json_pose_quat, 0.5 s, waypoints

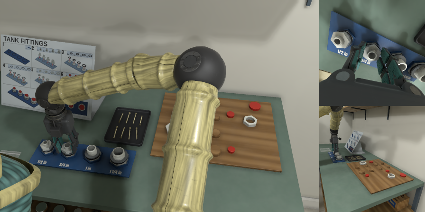R 599 167 58, 0 0 -100, 12 -99 0, 42. Base. Camera -39 -262 869, 73 11 -67, 14 -99 -1
{"arm": {"position": [0.599, 0.167, 0.058], "rotation": [0.001, -0.998, -0.059, -0.001], "gripper": 0.042}, "base": [0.000, 0.000, 0.000]}

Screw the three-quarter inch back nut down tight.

{"arm": {"position": [0.599, 0.166, 0.055], "rotation": [-0.003, -0.879, 0.476, 0.000], "gripper": 0.037}}
